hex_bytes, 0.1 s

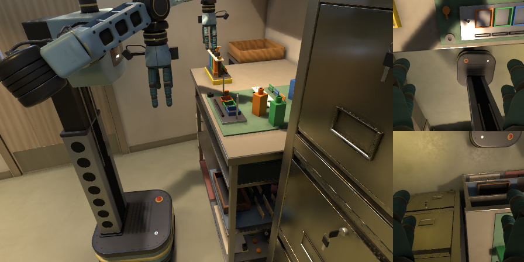R -110 260 643, 0 100 0, -7 0 100, 112, tips 19 -66 131, 19 66 131, -19 66 131, -19 -66 131. L 47 248 1193, 0 100 0, 7 0 -100, 112, tips 19 66 131, 19 -66 131, -19 -66 131, -19 66 131. Base. Camera 1402, -3 52 85, 100 6 0

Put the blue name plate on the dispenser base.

80080080080080080000080080080080080080080080080080080080080080080080080080000080080080080080080080080080080080080086B892750
